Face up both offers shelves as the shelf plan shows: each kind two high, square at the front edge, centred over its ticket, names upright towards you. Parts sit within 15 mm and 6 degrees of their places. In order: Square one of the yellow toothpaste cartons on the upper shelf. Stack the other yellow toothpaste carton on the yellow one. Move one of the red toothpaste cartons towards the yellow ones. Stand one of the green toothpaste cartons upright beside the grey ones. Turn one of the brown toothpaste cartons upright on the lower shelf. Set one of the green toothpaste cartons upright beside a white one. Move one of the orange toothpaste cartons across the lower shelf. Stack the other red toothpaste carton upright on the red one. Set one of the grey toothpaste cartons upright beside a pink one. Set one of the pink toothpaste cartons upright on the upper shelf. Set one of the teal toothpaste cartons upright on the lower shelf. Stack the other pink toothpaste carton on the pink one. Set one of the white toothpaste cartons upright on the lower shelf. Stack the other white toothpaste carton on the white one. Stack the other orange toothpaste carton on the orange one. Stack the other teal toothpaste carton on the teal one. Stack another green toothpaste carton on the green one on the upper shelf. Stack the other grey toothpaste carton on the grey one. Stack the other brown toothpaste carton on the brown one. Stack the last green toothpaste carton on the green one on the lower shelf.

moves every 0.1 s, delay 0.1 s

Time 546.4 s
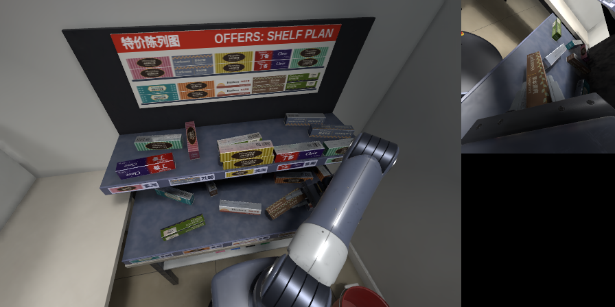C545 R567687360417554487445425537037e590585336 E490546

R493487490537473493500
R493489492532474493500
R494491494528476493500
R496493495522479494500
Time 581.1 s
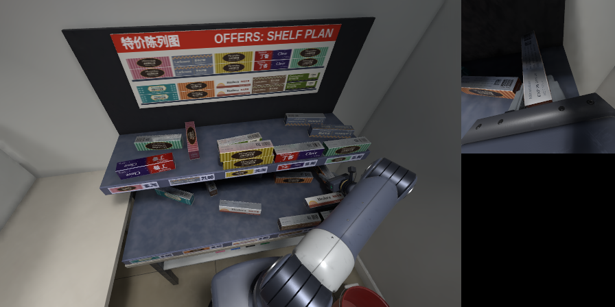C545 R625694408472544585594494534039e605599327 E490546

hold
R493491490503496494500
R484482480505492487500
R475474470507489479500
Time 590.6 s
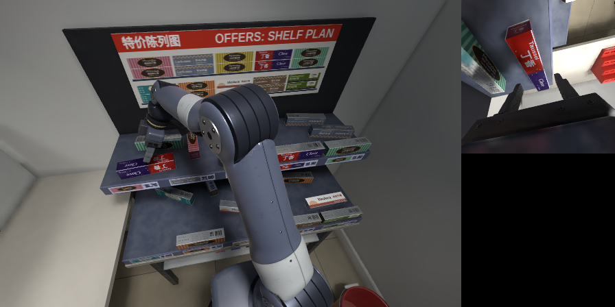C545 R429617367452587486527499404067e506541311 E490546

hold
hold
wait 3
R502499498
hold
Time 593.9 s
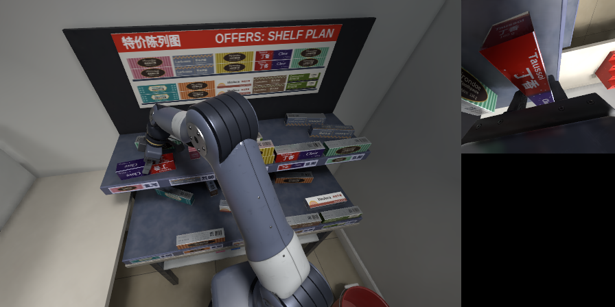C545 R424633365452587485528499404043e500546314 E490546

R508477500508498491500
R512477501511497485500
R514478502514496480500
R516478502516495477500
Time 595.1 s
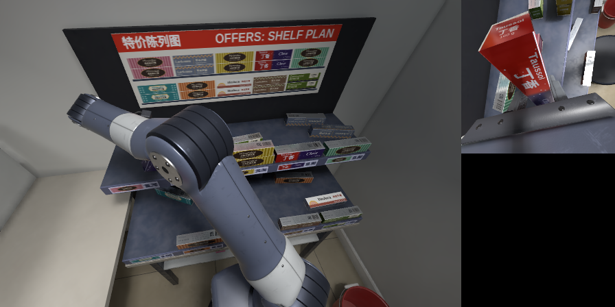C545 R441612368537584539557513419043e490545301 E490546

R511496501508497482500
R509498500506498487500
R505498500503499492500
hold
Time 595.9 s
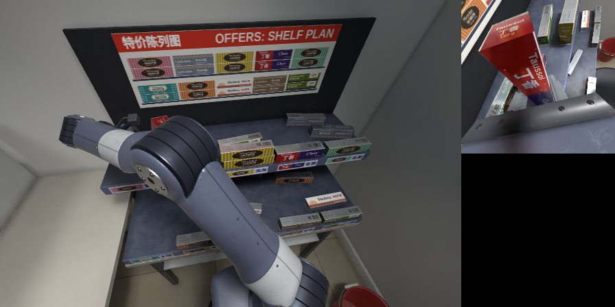C545 R446610369555567550562506422043e484549300 E490546

R508503500505499487500
R508506500505499488500
R506510499503499492500
R504512499501500496500
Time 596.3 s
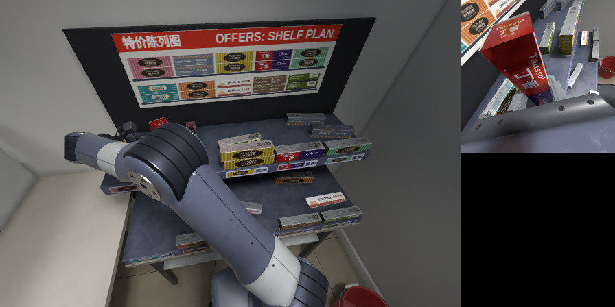C545 R448613369565552555564501423043e481552300 E490546

R502509499501500498500
R501504500500500500524
R501501499500500500500
hold
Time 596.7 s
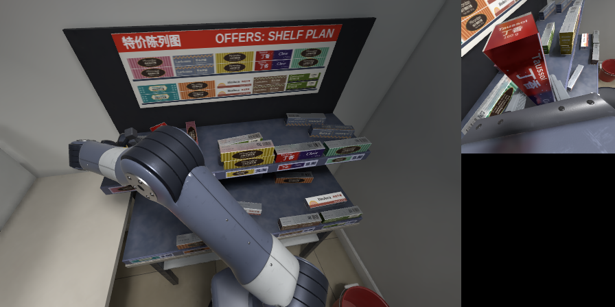C545 R449616369566551555564500423053e479554301 E490546

hold
hold
hold
R501499499499500502500
R497495496494500507500
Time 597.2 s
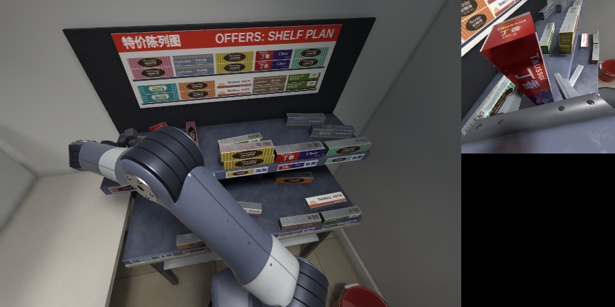C545 R449616369566550556564500423067e479554301 E490546

R493490493489500513500
R494487493485500519500
R496487495482500522500
R499486498481500524500
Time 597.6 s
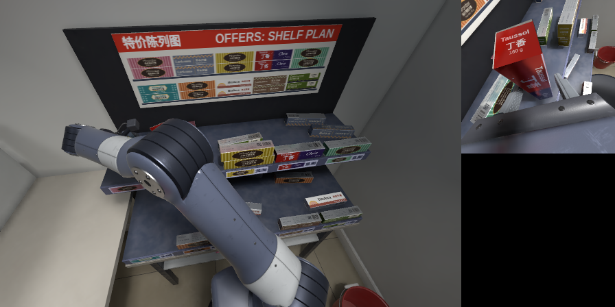C545 R446613367556569547564500424067e484549300 E490546

R501487500480500524500
R504489502480500523500
R506491504480500524500
R508494505480500524500
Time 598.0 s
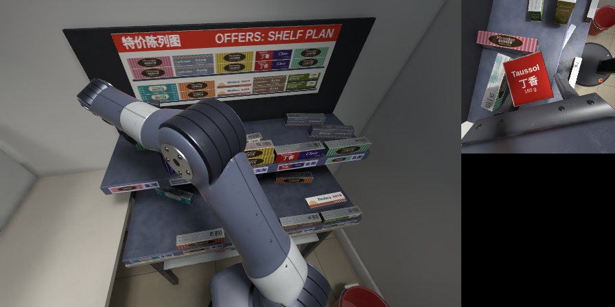C545 R446608367527594522565499424067e496542302 E490546

R508497505480500524500
R507500505481501524500
R508502505481501524500
R507505504481500523500
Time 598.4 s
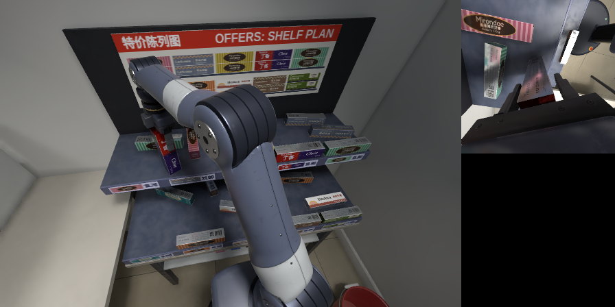C545 R449607369491599492564500424067e506540308 E490546

R506508503480500523500
R503510501480500524500
R501511499481500524500
R498511496482500522500
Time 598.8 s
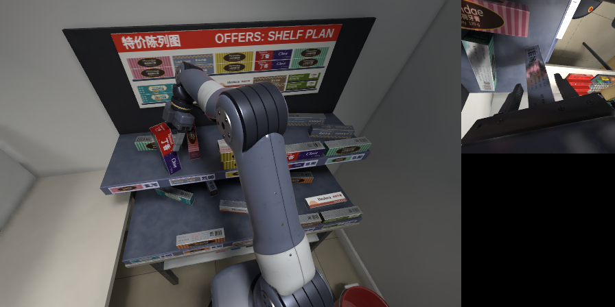C545 R450610371459584464565500424067e512544318 E490546

R496510495483500520500
R494509493486500517500
R494508493489500513460
R496504494494500507460
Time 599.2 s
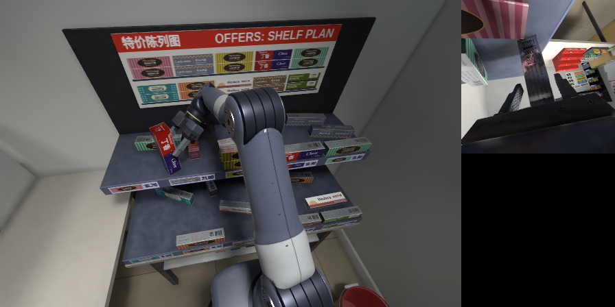C545 R448615369437557447565500424067e514550328 E490546

R499501497498500502460
R501499498500500500460
R501500499500500500460
R501500499500500500490
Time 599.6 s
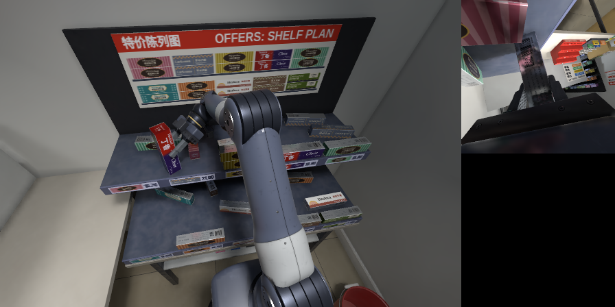C545 R447616368434549443565500424044e514552330 E490546

R501500499500500500490
R501500499500500500490
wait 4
R504489500501500499500
R509477503503500497500
R519469506507500494500
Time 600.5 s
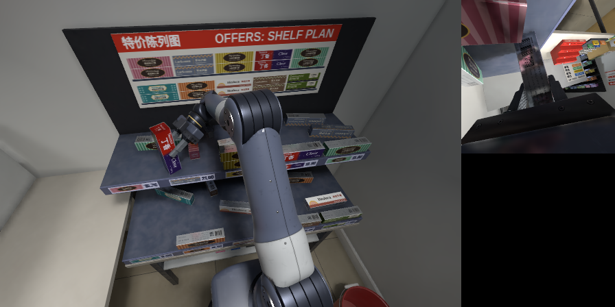C545 R448615368434550444565500424043e514552329 E490546

R529466510510500491500
R541468515512500488500
R549473518514500485500
R557478518514501482500
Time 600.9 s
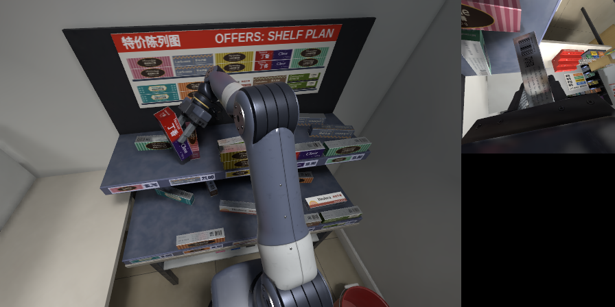C545 R459602373442566452565502424043e519545323 E490546

R562483517513502480500
R564488515511504479500
R566493513510505478500
R567497510509506478500
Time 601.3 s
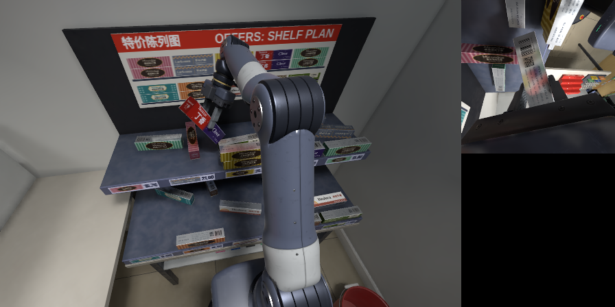C545 R485594381463587469562498422043e526540318 E490546

R568500507507508478500
R570503505507509478500
R568507504508509479500
R568510502508510479500
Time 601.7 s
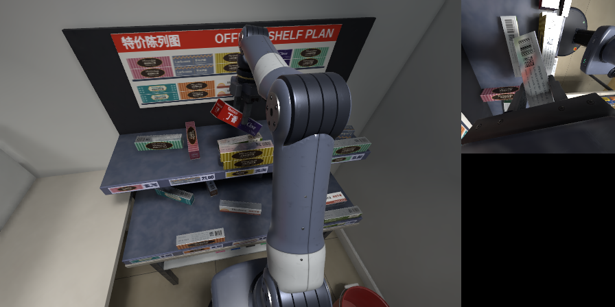C545 R514594385490598483551490414043e531537312 E490546

R567513501509510480500
R566516501510510481500
R564518500510510482500
R558520499509509483500
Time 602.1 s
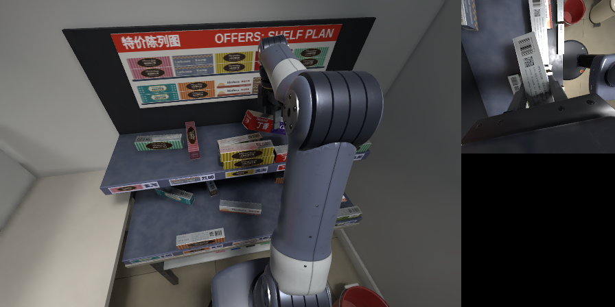C545 R543600387517598496534490406043e535533306 E490546

R550521499508507484500
R537519499507505487500
R526517498506503490500
R513510498
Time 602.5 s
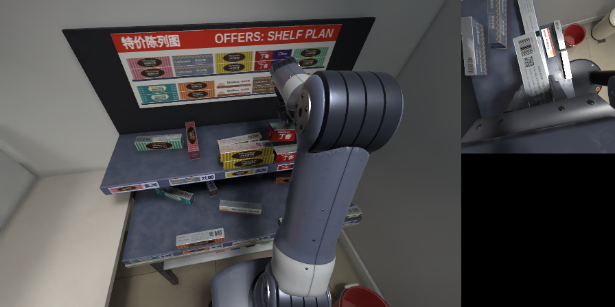C545 R564609387539592504521496402043e538532304 E490546

hold
R500500499
hold
hold
hold
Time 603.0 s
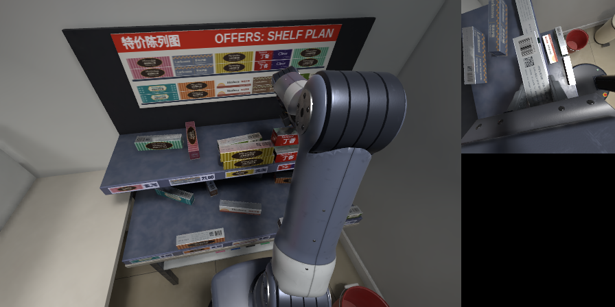C545 R567612387543590506520497402043e538532303 E490546

hold
R500500500501501499500
hold
R500500499500500500500
R500499499
hold
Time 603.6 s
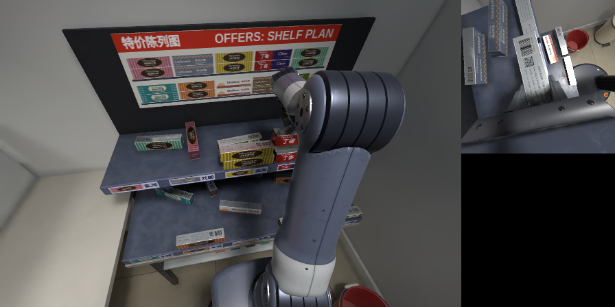C545 R567612387544590506519498402043e538532304 E490546

R503504499501500499500
R509514498502501496500
R511519498502502495500
R507518499502501497500
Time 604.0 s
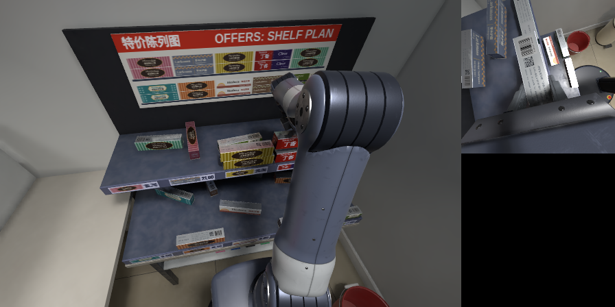C545 R570617387547588508518499402043e538533304 E490546

R503513499
R501507498500500499500
R500504498500500500518
hold
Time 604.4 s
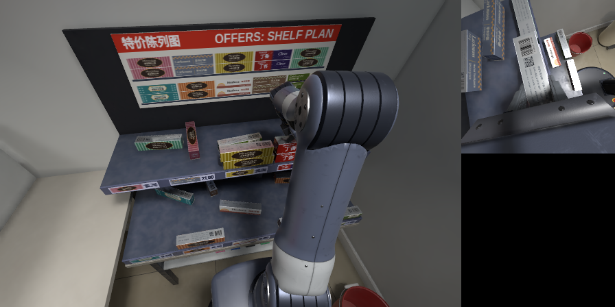C545 R571621387549587509518500402044e538533306 E490546

hold
hold
hold
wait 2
R499488499499500499500
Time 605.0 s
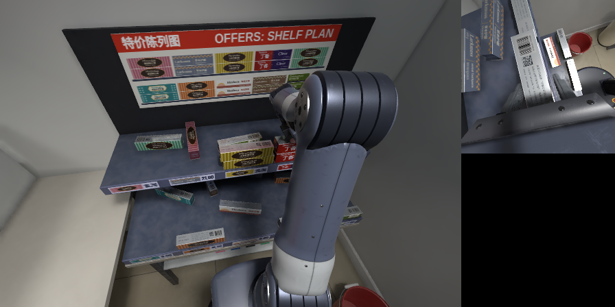C545 R571622387549587509518500402061e538533306 E490546

R499475500499501498500
R508468503497502495500
R519469509495503492500
R529478522495505490500
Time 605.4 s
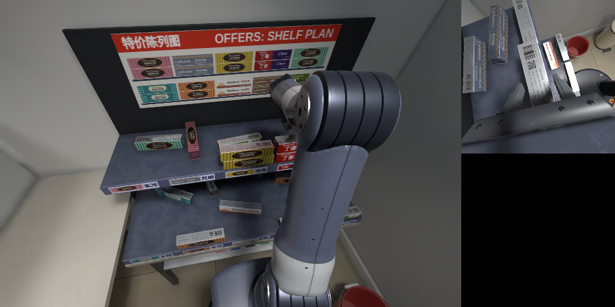C545 R572613387552585506516497401061e538533305 E490546

R535489534497507488500
R538502544500509486500
R536512548504509487500
R533518547505508488500
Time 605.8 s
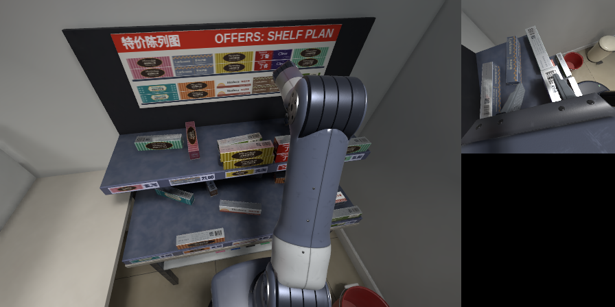C545 R586607401566575496505491401061e541542322 E490546

R529520541506506490500
R524521528505504493500
R519519515504502496500
R510511506502501498500
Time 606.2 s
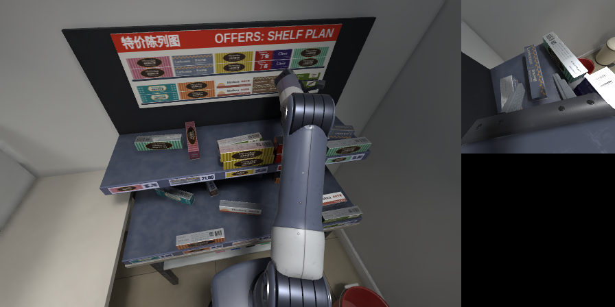C545 R598616418575566494494498400061e545560340 E490546

hold
hold
hold
hold
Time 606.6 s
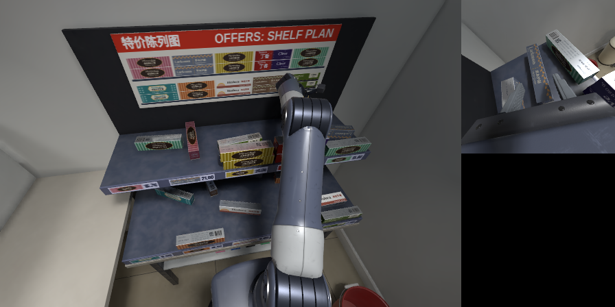C545 R600619420576565494493500400061e546562342 E490546

hold
R508511497500499500500
R516522496
R521528496500499500500
R520528497
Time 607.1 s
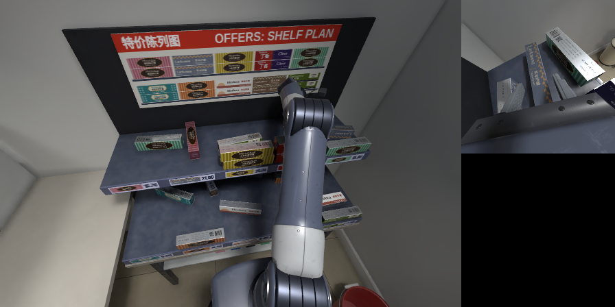C545 R604624420576565495494499400061e547563342 E490546

R517523497
R512516498
R506507498
hold
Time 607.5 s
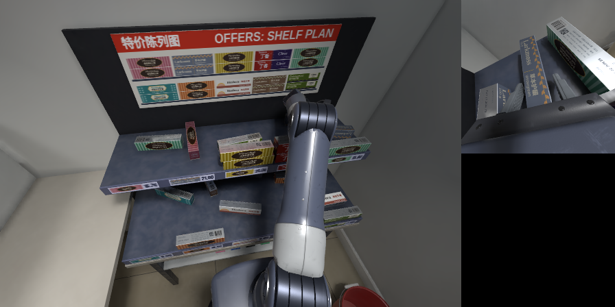C545 R610633419576565495494499400061e551567344 E490546

hold
R500499499500500500460
R500500499500500500460
R500500499500500500460
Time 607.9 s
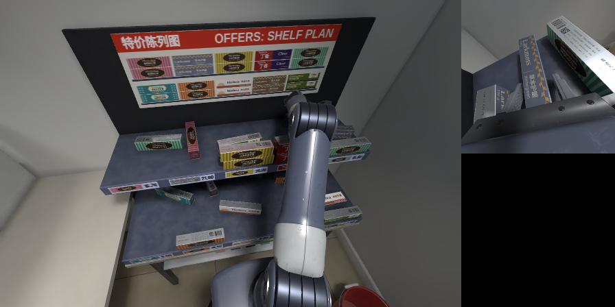C545 R611634419576565495494499400061e551567344 E490546

R500499499501500500460
R500499499501500500462
R500499499500500500500
hold
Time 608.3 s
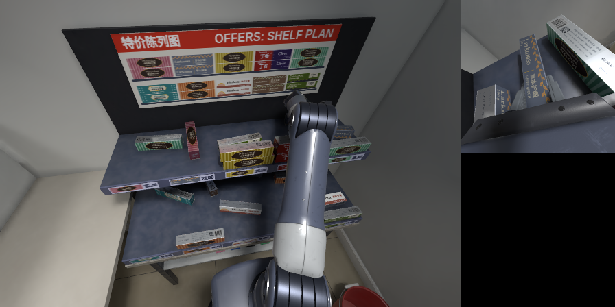C545 R611635419576565496494500400037e551567344 E490546

hold
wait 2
R499498498
hold
hold
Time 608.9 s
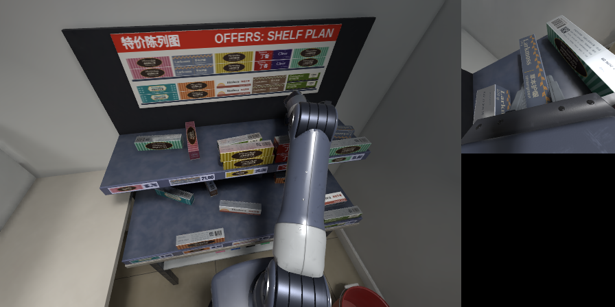C545 R611635419576565495494500400037e551567344 E490546

hold
R501486496498500500500
R503473491495500500500
R506466480491499501500
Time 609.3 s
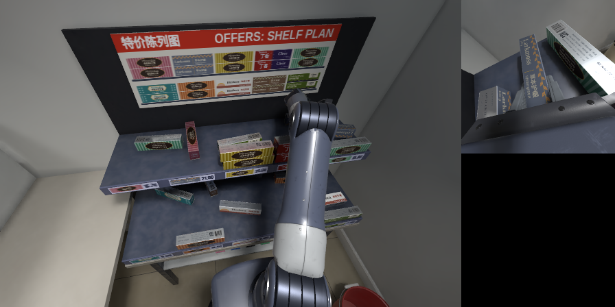C545 R612631418576565494494497400037e551566343 E490546

R509467469487498502500
R511470455486496504500
R512476443486495506500
R509485436488493509500
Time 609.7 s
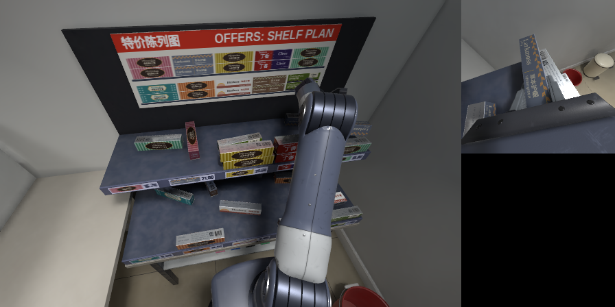C545 R615619406574566486498481402037e553556335 E490546

R503494434490492513500
R492505434493492518500
R480514437496492523500
R467522445499494527500
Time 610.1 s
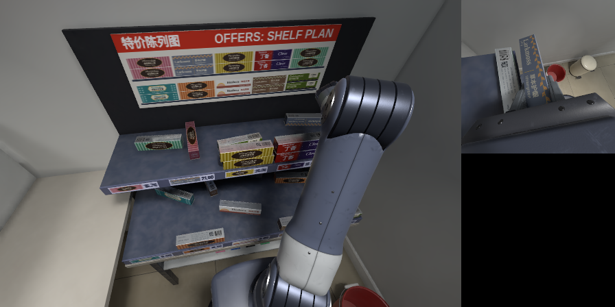C545 R616617378563576484515468406037e553539314 E490546

R456529454501497529500
R448535465501500529500
R444537474501503529500
R442539480501505529500
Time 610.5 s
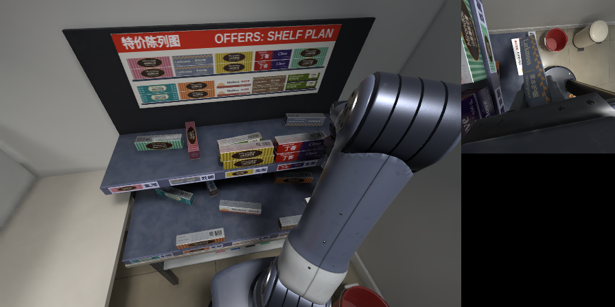C545 R596631356523597487533480408037e551532299 E490546

R441539484501506528500
R441540487500507527500
R441541488499508527500
R442541490498508526500
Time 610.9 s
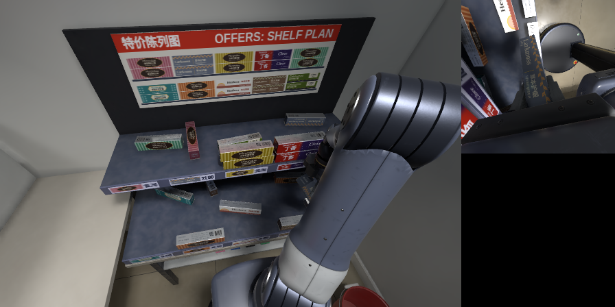C545 R571648349481597487530493405037e553533301 E490546

R444541491498508525500
R450540492498507523500
R459538494498505519500
R470533496498504513500
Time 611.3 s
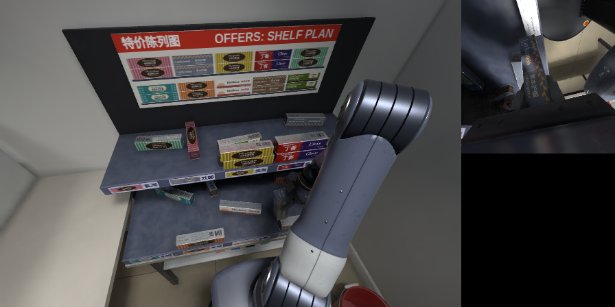C545 R550664345450586488522499402037e560541314 E490546

R480527497498503509500
R491516498
hold
hold
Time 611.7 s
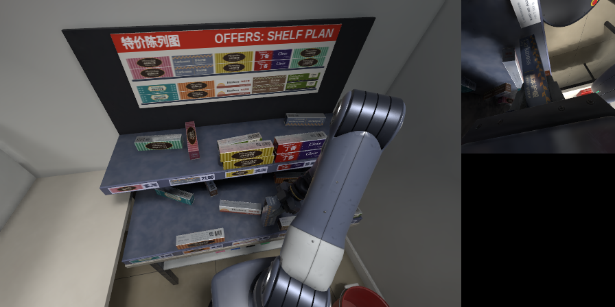C545 R541675344438578488518499402037e564550325 E490546

hold
hold
R500500500500500501500
R500500501
hold
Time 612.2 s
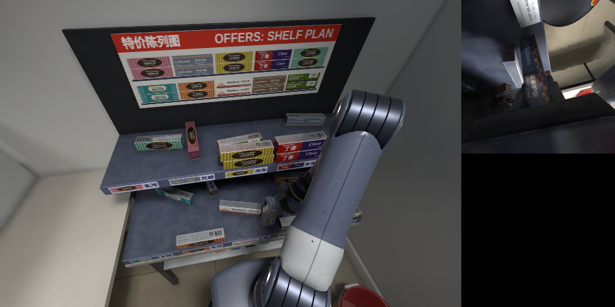C545 R541675344438577488518499402037e565551325 E490546

hold
hold
R498508499500500501500
R496516498
R497516499500500501500
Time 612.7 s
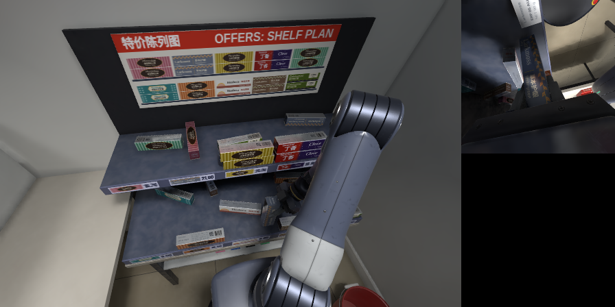C545 R541676344438577488518499402037e565552327 E490546

R499512499
R500508499
R500504500500500500524
hold
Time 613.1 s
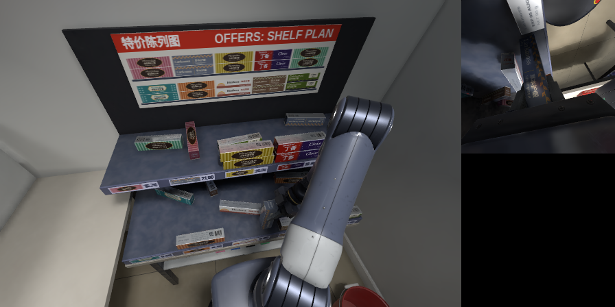C545 R540682344436576488518499402037e567557331 E490546

hold
R500500499
hold
hold
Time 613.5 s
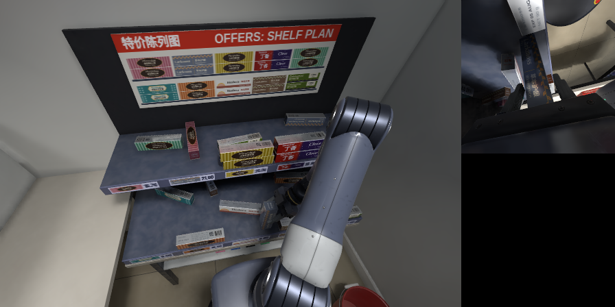C545 R540683344436576488518499402061e567557331 E490546

R500499500501500499500
R501498500502500491500
R503497500503500483500
R502496499504500476500
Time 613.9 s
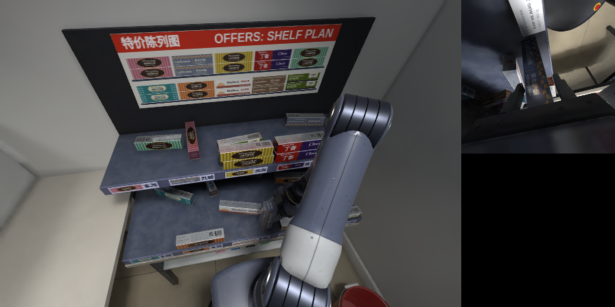C545 R540683344444582490518500402061e565555330 E490546

R501496499504500472500
R500497499504500472500
R500498500505500473500
R499499500504500477500
